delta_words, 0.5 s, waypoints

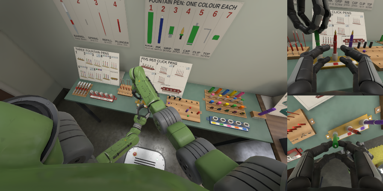R -35 716 430, 0 100 1, 82 0 -57, 7, tips 18 -11 144, 18 13 146, -18 4 143, -18 -5 143. L 14 775 365, 36 2 93, 93 0 -36, 25, tips 18 20 147, 18 -21 146, -18 -20 146, -18 21 147. Base. Camera 839, 0 85 52, 100 0 0

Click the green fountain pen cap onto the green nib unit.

R right 1 up 7 near 1 tipnear 1 close 7t500531479i500454466m500464471r500536472 L down 1 away 2 tipaway 0 close 1t500500500i500500500m500500500r500500500 B500500500
